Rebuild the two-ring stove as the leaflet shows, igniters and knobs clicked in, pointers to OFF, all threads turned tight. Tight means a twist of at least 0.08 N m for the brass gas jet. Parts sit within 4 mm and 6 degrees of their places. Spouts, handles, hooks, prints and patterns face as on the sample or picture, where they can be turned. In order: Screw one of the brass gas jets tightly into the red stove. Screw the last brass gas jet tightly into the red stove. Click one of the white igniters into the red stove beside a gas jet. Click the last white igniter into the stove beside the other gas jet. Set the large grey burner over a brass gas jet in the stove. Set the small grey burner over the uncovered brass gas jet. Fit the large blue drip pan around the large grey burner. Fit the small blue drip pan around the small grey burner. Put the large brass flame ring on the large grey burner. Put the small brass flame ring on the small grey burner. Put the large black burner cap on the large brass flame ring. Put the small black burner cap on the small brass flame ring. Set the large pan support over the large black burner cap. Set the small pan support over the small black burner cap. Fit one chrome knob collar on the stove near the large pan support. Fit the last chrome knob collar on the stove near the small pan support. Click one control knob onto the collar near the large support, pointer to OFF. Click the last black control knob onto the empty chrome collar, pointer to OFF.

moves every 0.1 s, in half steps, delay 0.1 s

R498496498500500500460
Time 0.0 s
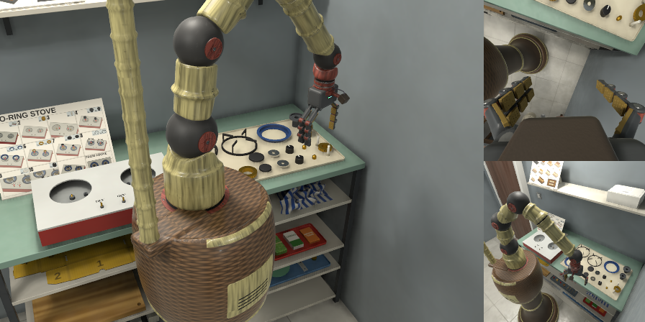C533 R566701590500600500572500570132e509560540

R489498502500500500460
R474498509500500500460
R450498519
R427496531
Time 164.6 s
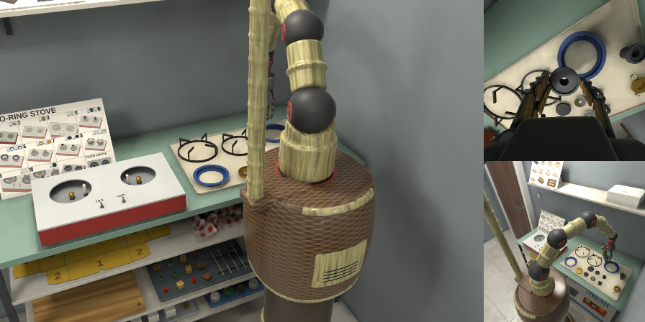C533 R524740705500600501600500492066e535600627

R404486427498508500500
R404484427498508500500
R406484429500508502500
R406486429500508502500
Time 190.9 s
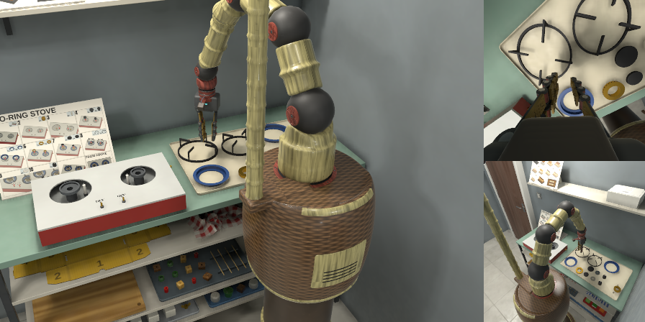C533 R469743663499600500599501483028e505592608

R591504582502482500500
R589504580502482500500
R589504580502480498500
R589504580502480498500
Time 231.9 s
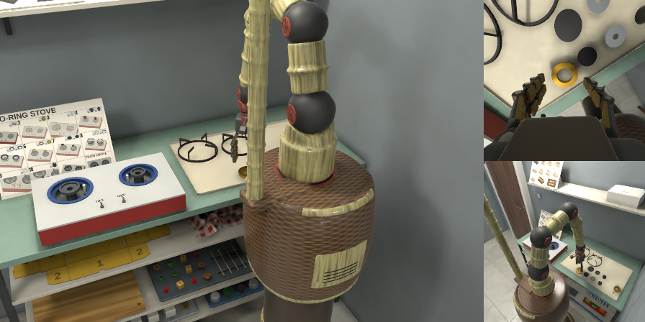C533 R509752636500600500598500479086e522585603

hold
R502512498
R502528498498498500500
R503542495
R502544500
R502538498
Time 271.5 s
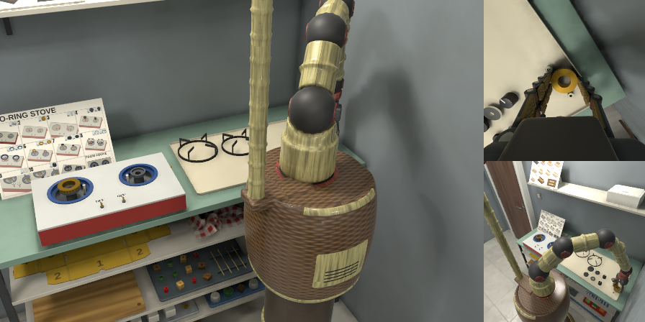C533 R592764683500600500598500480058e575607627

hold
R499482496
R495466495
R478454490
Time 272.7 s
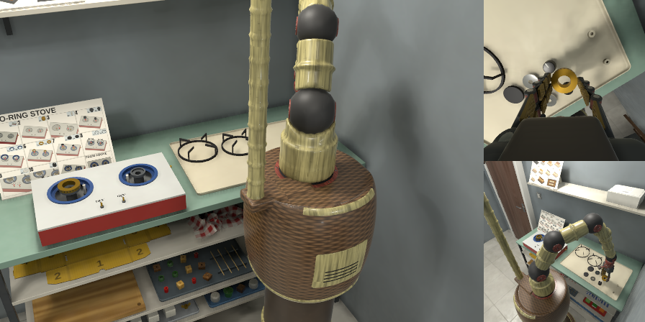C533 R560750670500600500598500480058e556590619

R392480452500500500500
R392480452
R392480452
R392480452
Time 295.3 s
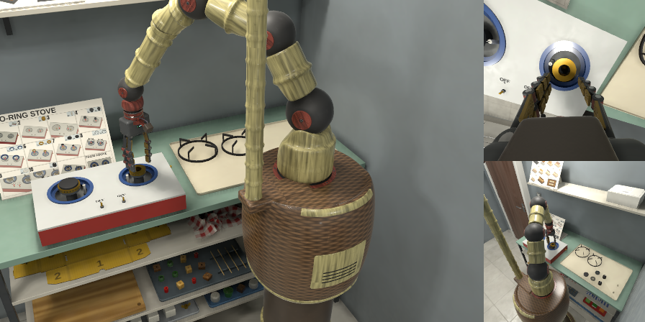C533 R412735604499600499568501573062e475587572

R608508538
R610508538
R610508538
R610506538500502498500
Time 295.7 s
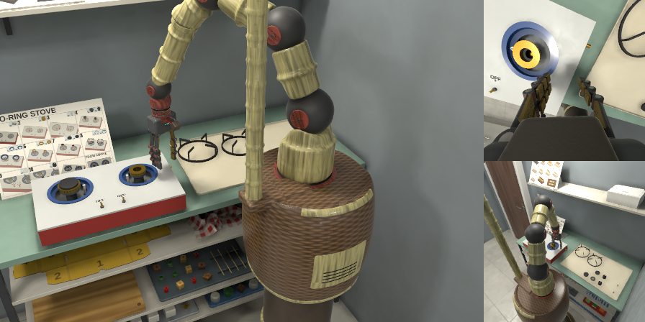C533 R436737613499600500569501572062e484582578

R608508538
R608508538
R608508538
R610508538502502500500
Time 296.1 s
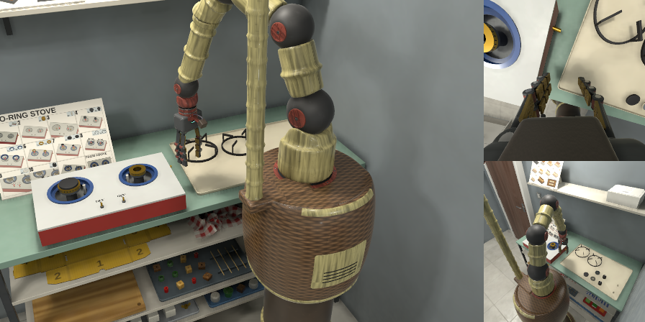C533 R455740620499600499570501572062e494580584

R610508538
R610506538
R608506538500502498500
R608508540
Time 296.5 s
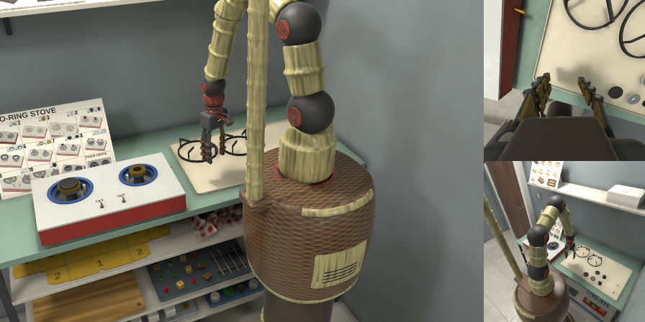C533 R480742628499600500570501571062e506578591

R608510540
R610510538
R610510538502502500500
R608510538
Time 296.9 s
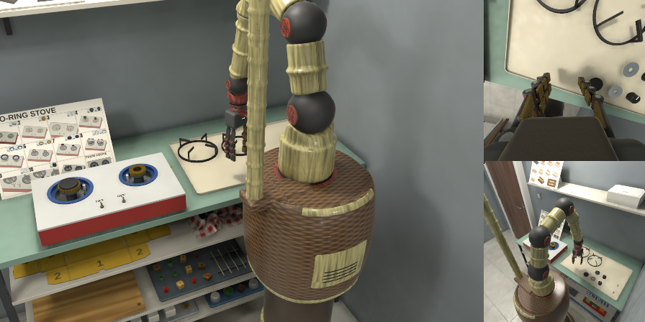C533 R502744636499600499571501571062e518579598

R602514537
R593518535
R572522526
R550522518
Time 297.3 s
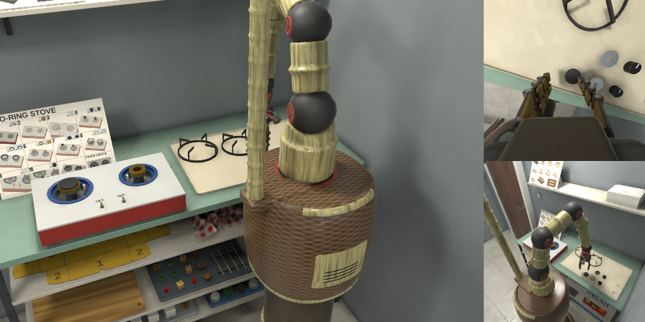C533 R521748643499600500571501570062e530581605

R526518508
R511510504
R502502502
Re489500520
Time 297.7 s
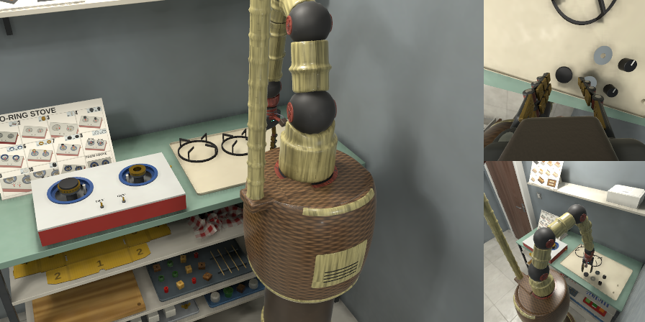C533 R526751645499600500571501570062e534585608

hold
R500498498
hold
hold
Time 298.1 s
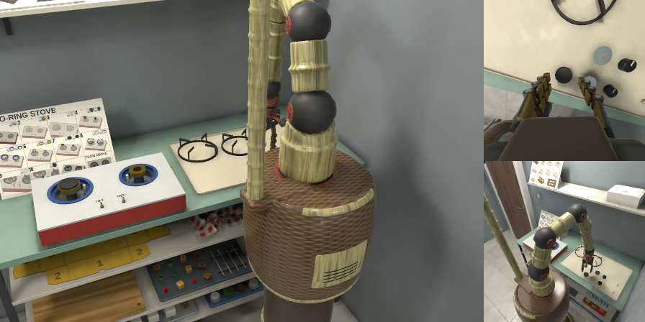C533 R526752645499600500571500570062e533585610

hold
hold
hold
hold
hold
R500498498
hold
R500498498
R500498498
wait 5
R503512495
R505526493500502498500
R505540491
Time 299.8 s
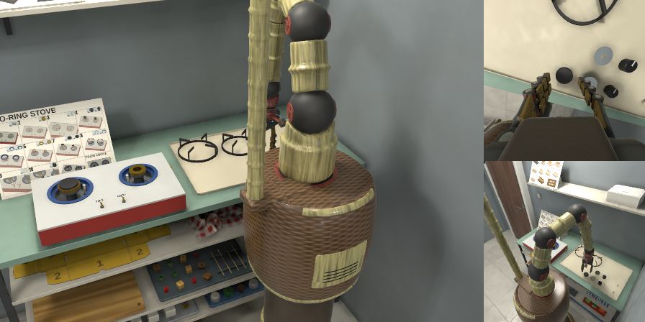C533 R526752645499600500571500570062e533585610

R502542498
R500538498
R500528498
R502516498
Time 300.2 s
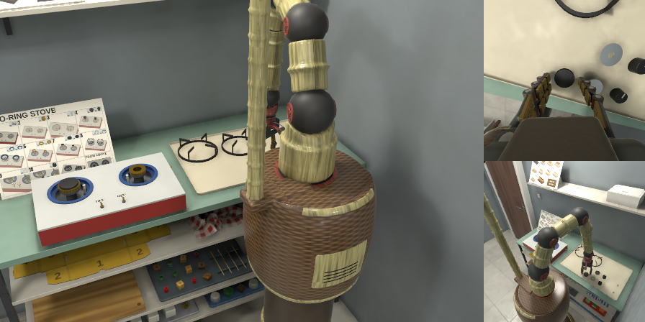C533 R526761645500600499572500569062e532592615

R501508496
R502502498
hold
hold
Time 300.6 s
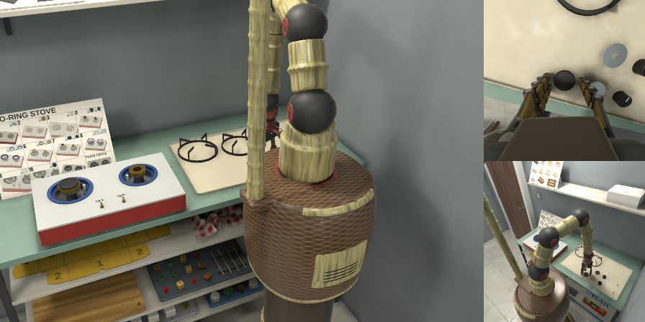C533 R526764644500600500572500569062e532595616

R502498498500500500476
hold
hold
R500496500
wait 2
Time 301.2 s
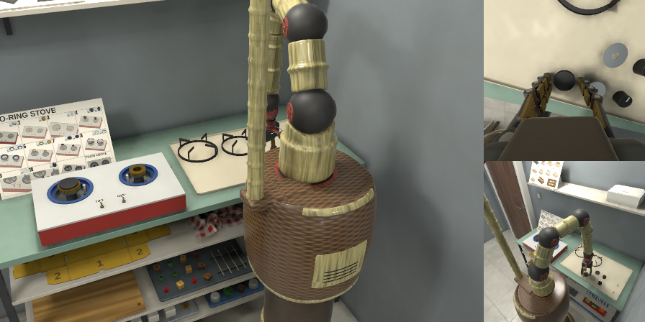C533 R526764644500600500572500569060e532595616

hold
hold
hold
hold
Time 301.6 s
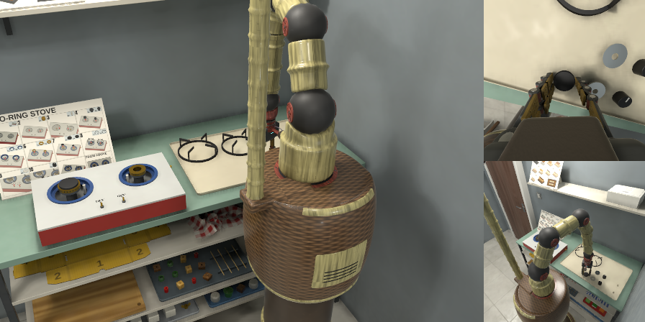C533 R526764645500600500572500570048e532595616

hold
hold
R502482498
R497466496502500502500
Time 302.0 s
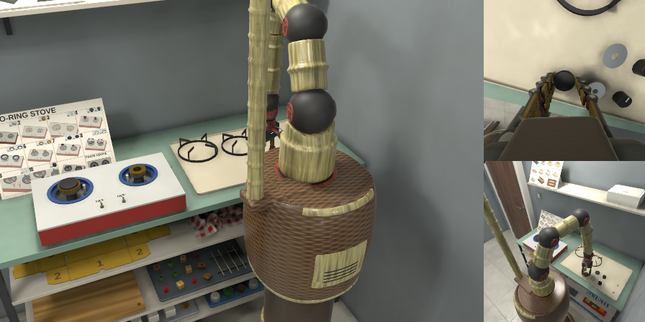C533 R526764645500600500572500570048e532595616

R478454492
R456454483
R429456476
R407460469
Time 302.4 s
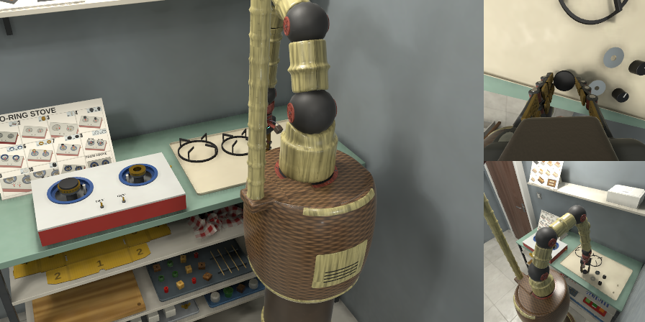C533 R522757643500600501572500569048e529589611

R397462465
R394466462
R394468464
R394470464
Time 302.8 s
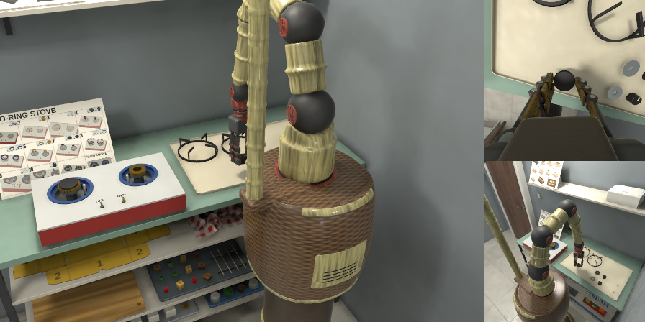C533 R502750637501600501572499569048e517583603

R395470466
R393470466
R392470464
R394470464
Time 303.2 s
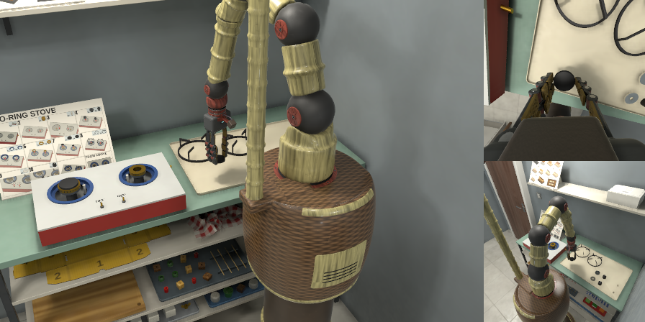C533 R478744629500600501572499570048e505580594

R395468466
R394468464
R394470464
R394470464
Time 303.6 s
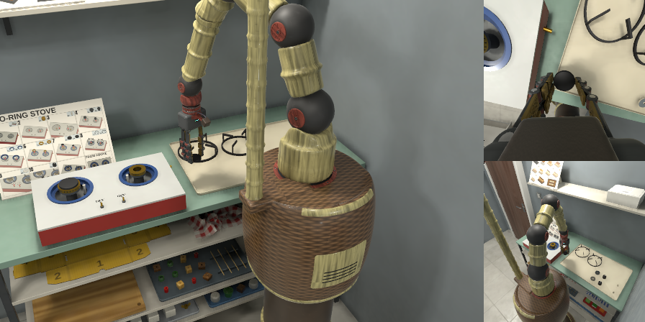C533 R459739623500600501572499570048e496579586

R395470466
R393468466
R394472464
R395472466
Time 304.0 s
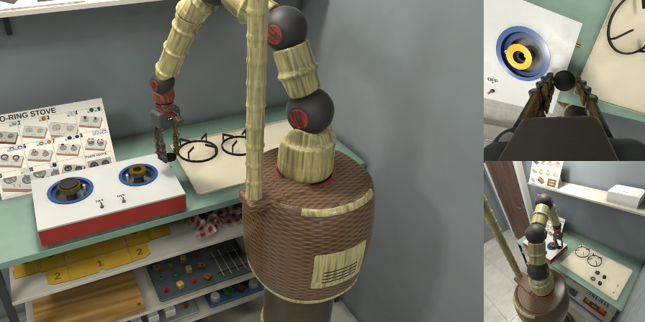C533 R434733615500600501572499569048e487579579

R400478465
R405482468
R426494474
R448502483
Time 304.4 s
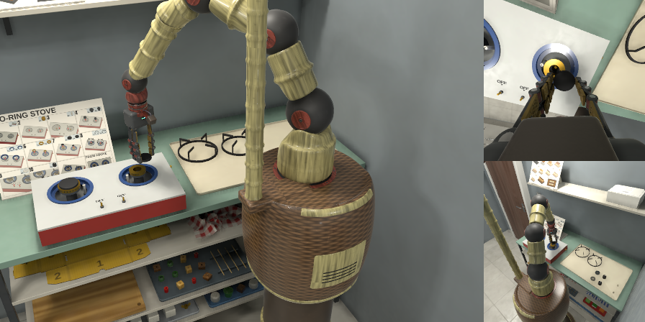C533 R414730608500600501572499569048e478583574

R476508490
R491504495
hold
hold
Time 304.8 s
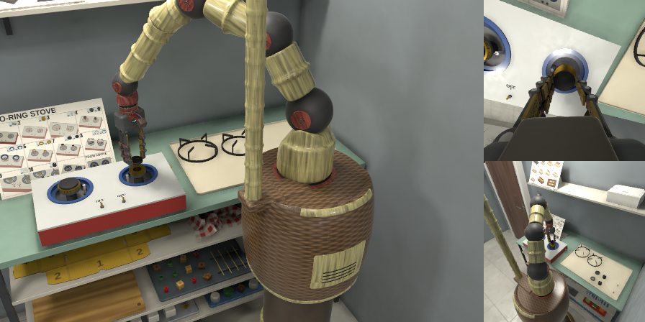C533 R408731607500600500572500569048e474586573

hold
hold
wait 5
R504496499
hold
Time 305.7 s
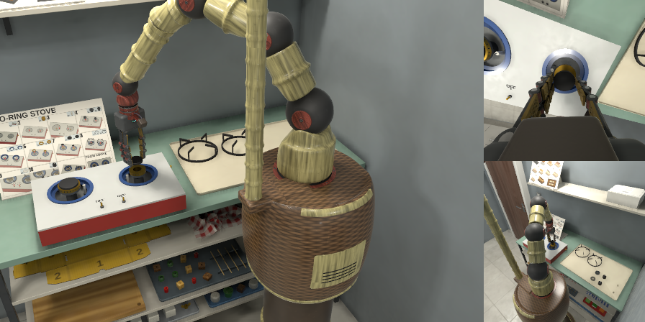C533 R408731607500600500572500569048e474586573

hold
R506508501500498498500
R506520501
R506528501
R504526499
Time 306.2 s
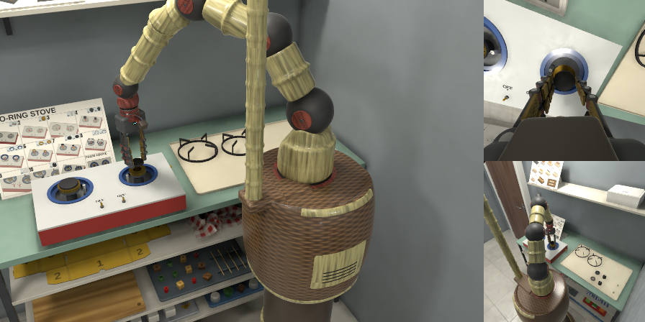C533 R409735607501600500571499570048e473588574

R504522499
R504514499
R504508499
R504504497
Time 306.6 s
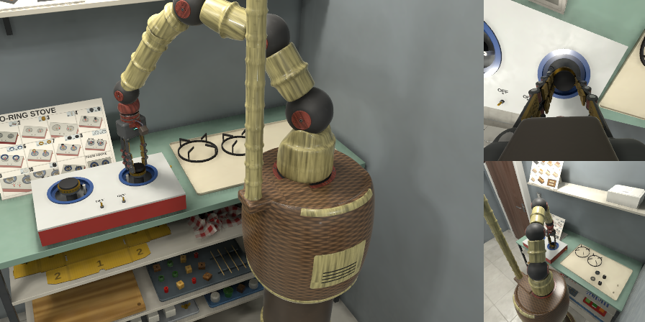C533 R409739607501600500571499570048e471591575

hold
R502498500
hold
hold
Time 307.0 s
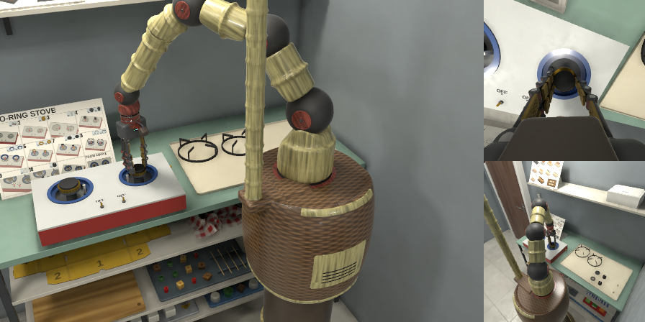C533 R409740607500600500571500570048e471592575

hold
R504498497500500500511
hold
hold
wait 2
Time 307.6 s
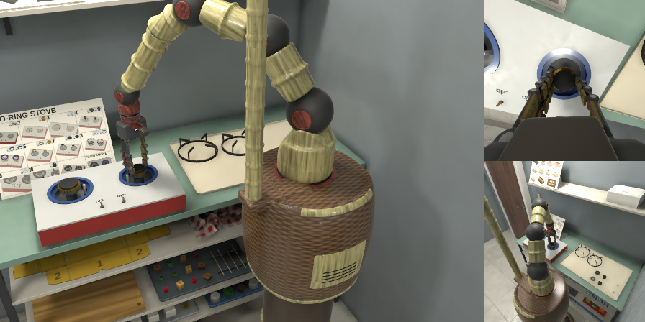C533 R409740607501600500571500570053e470592575

hold
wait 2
R504482501500500502461
R507468505
R520462519
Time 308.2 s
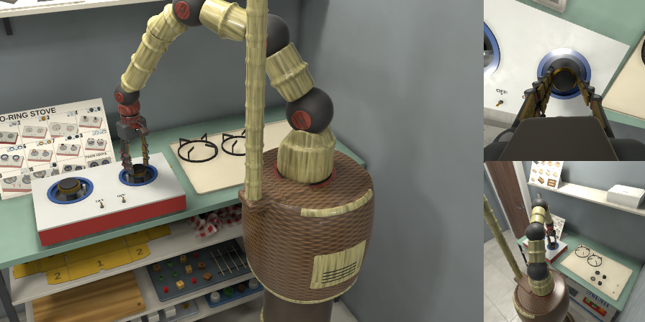C533 R409740607500600500571500570059e471592575

R539470536500498500500
R561484558500494500500
R572492575500488500500
R581498583500484500500
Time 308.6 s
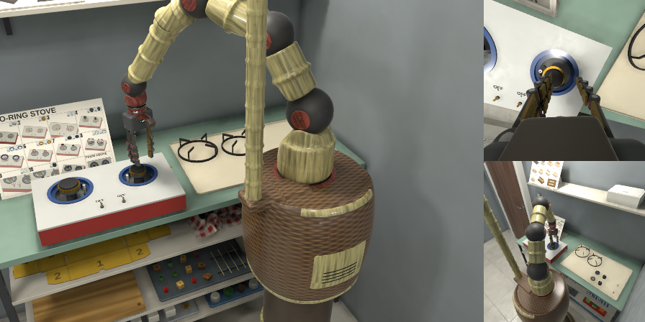C533 R415734614499600500570500571050e476587578

R581502583500482500500
R581504583500482500500
R581504581502482498500
R581504581502482498500
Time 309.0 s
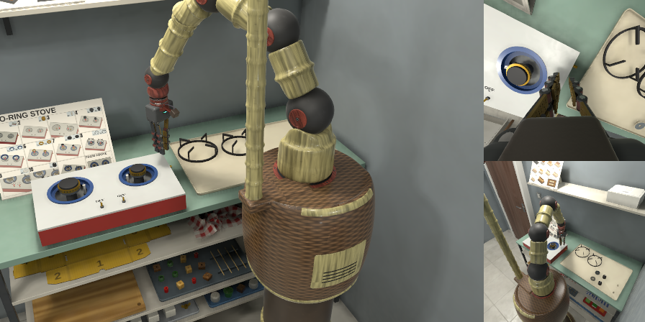C533 R431735631499600499561501579020e485586588

R581506581502482500500
R581506583500482500500
R581506583502482500500
R581508583502482500500
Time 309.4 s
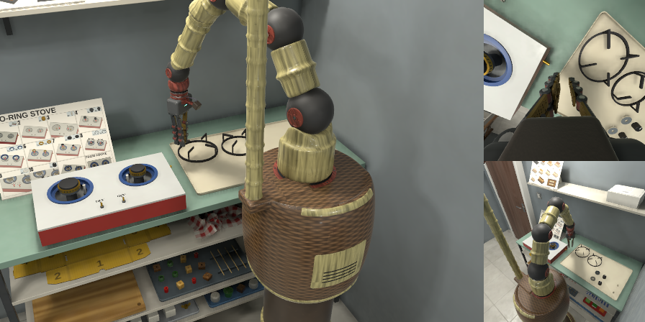C533 R448737648499600499550501586020e493587597

R579514582502482500500
R574522576502486500500
R567528568502490500500
R549534548502494500500
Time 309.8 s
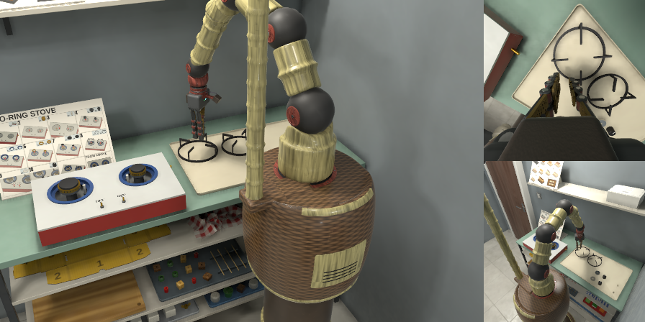C533 R463740665499600499540501592020e501591608

R531534529
R514524512
R506512501
R502502500
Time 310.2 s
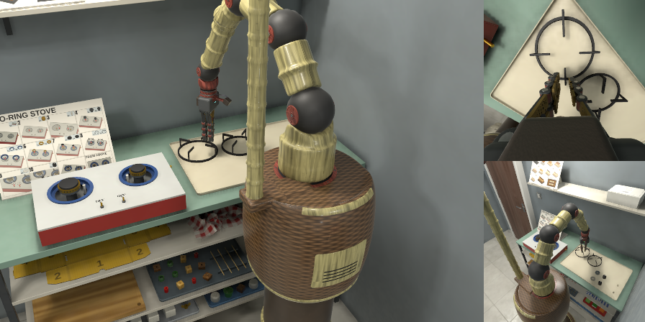C533 R470748672499600499537501593020e503597614

Re490510514
R502496500500500500500
R502496500
hold
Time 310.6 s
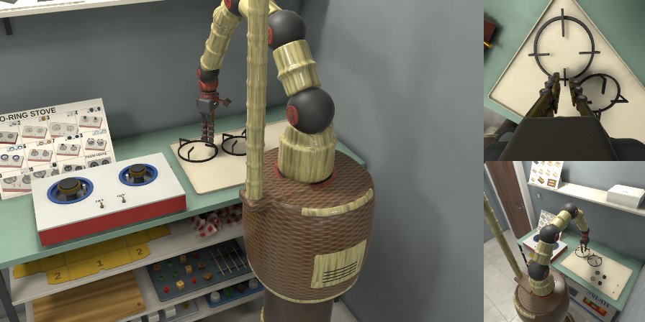C533 R470748672500600500537500593020e503597614

hold
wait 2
R502498498
hold
hold
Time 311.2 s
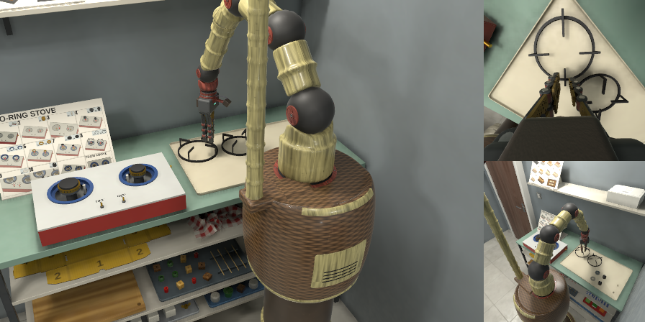C533 R470748672500600500537500593020e503597614

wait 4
R504514499
R504532501
R504542501
R501534504
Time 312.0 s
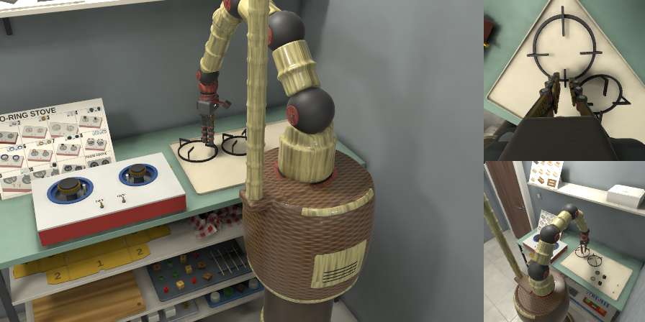C533 R470752672500600500537500593020e502600615

R502524500
R504514497
R504504497
hold
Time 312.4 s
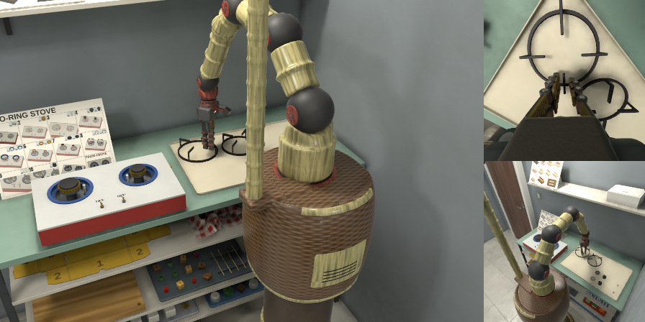C533 R470758673500600500537500593020e501604617

hold
R502496500500500500480
hold
hold
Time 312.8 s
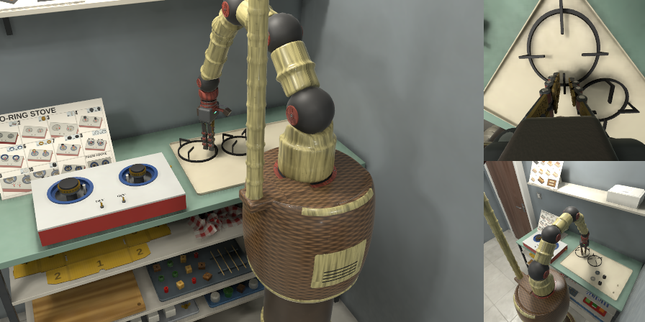C533 R470758672500600500537500593020e501605617

hold
hold
hold
hold
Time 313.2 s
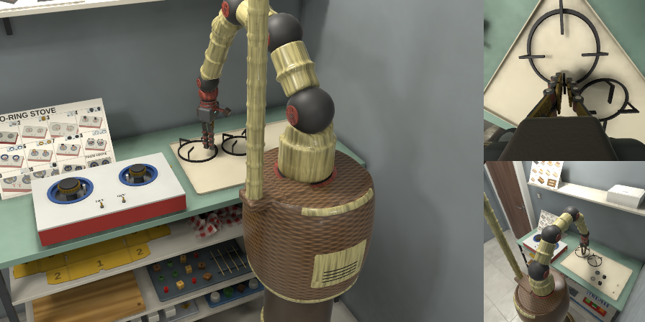C533 R470758673500600500537500593006e501605617

hold
hold
hold
hold
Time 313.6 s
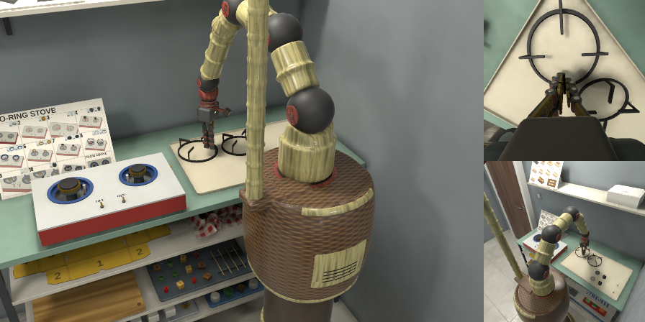C533 R470758673500600500538500593004e501605617

hold
hold
hold
R502478498
R502456498502500500500
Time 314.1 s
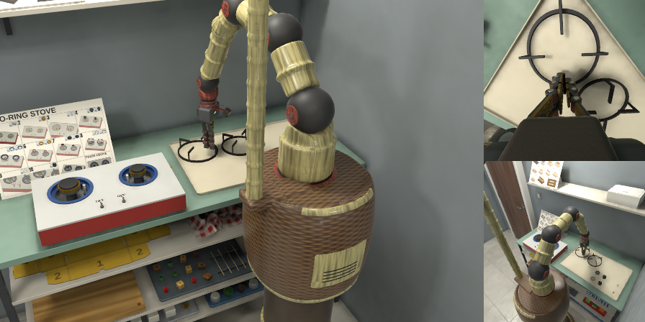C533 R470758672500600500537500593004e501605617

R500422500502500500500
R499400496
R488386488
R473390472
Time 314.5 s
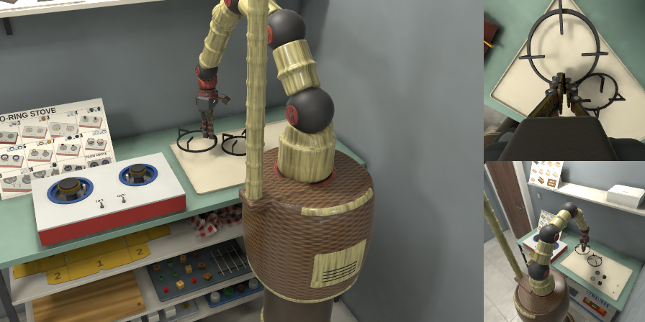C533 R470743672501600501537499593004e503596613

R451408452
R434430436
R422456424
R417472421
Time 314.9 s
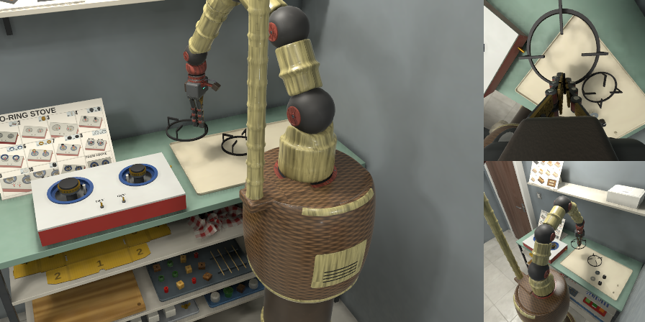C533 R459727662501600501538499593004e502583602

R417486419
R417492419
R419494417
R417492417500498502500
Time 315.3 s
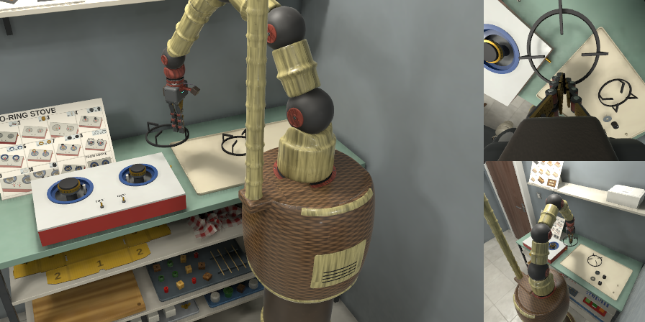C533 R441725646501600500538499593004e493581593

R417492417
R417492419
R417494419
R415494419
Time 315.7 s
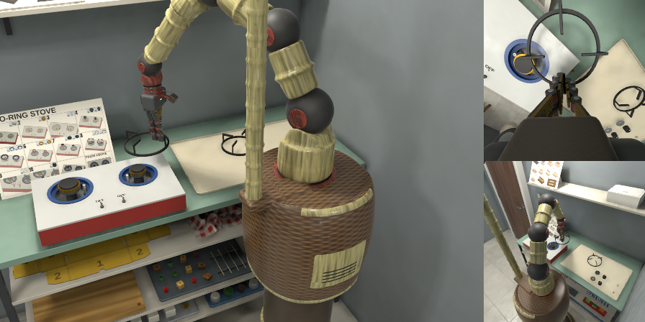C533 R424725629502600501537499593004e485582584

R415494417
R417492417
R419492419
R417492419
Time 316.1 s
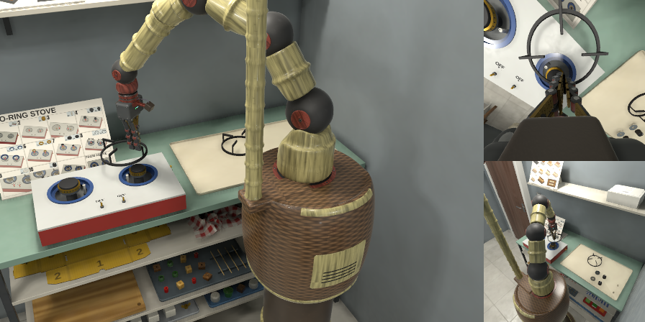C533 R406724613502600501537499593004e476584576

R417492419498498502500
R415492419
R417494419
R417496419
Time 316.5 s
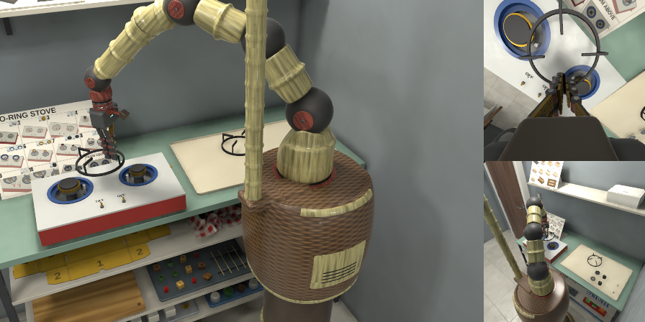C533 R391724599502600500536499593004e467589567

R422500422
R428504427
R443510443
R461514460
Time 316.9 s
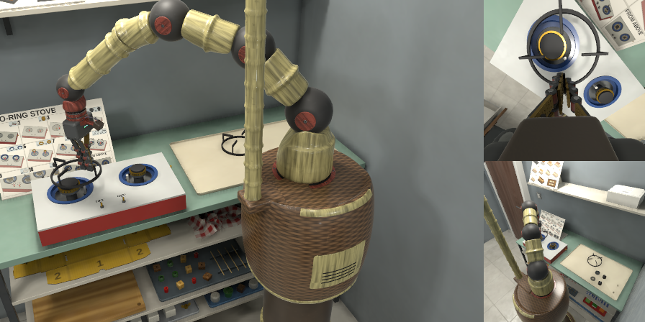C533 R374725583502600500536499593004e458597559

R482512479
R496506490
hold
R504496499
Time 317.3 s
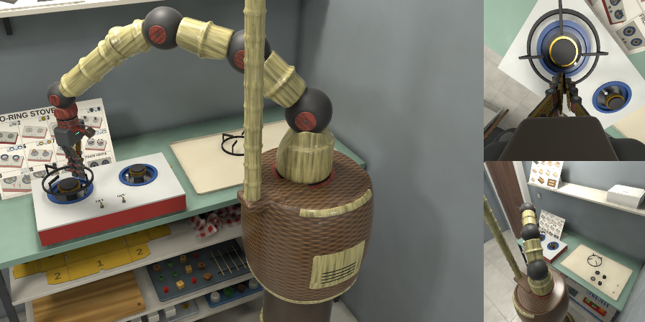C533 R368728578501600500536500593004e454601557

hold
R502496500502500502500
hold
hold
